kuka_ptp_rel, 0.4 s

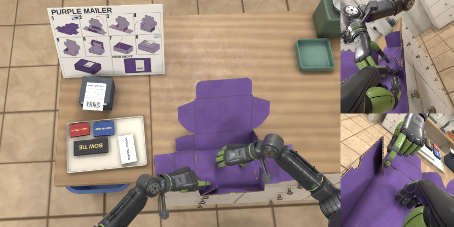R joints 52 18 -51 87 72 -78 -35, 475 9 917, -1 0 -100, 7 100 0, 61, tips 15 9 125, 21 88 126, 4 83 125, -13 85 122, -27 87 109. L joints 55 65 -72 109 113 -42 -56, 409 163 915, 6 -26 -96, -21 94 -27, 0, tips 33 -78 95, 28 -111 121, 6 -40 64, -10 -37 58, -22 -37 54. Torso joints 452. Base. Camera 157 265 2286, 37 -3 -93, -7 -100 0

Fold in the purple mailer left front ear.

R: PTP_REL {A1 -0.04, A2 0.09, A3 0.03, A4 0.13, A5 0.03, A6 0.00, A7 0.01}
R: GRIP(41.6)
R: SET_thumb({thumb_x 0.5, thumb_y 6.5, thumb_z -1.4})
R: SET_index({index_x 0.2, index_y -6.5, index_z -1.2})
R: SET_middle({middle_x 0.0, middle_y -3.0, middle_z 0.0})
L: PTP_REL {A1 0.10, A2 -0.20, A3 0.52, A4 -0.68, A5 0.37, A6 -0.72, A7 -0.30}
